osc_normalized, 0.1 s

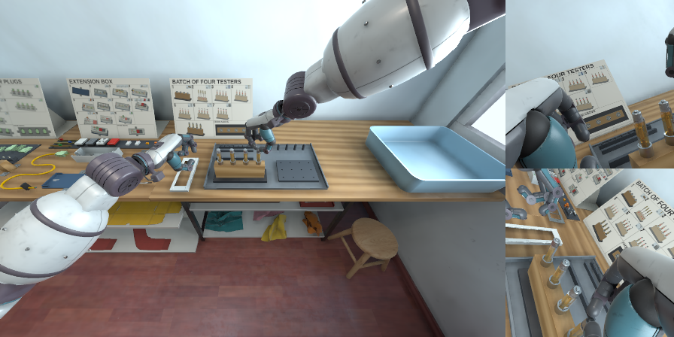R 721 -21 155, 0 1 -100, 71 70 0, 1, tips 22 41 134, 27 69 136, 9 56 78. L 703 217 134, 45 -39 -80, -85 7 -51, 10, tips 24 -36 133, 26 -80 135, 9 -54 93. Base. Head 0 45. Camera 232 -1 545, 71 0 -71, 0 -100 0

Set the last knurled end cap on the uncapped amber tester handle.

[0.004, -0.005, 0.000, -0.003, 0.007, -0.066, 1.00, 0.000, 0.000, 0.000, 0.000, 0.000, 0.000, 0.000, 0.000, 0.000, 0.000, 0.000, 0.000, 0.000, 0.000, 0.000, 0.82, 0.000, 0.000, 0.000, 0.000, 0.000, 0.000, 0.000, 0.000, 0.000, 0.000, 0.000, 0.000, 0.000, 0.000]
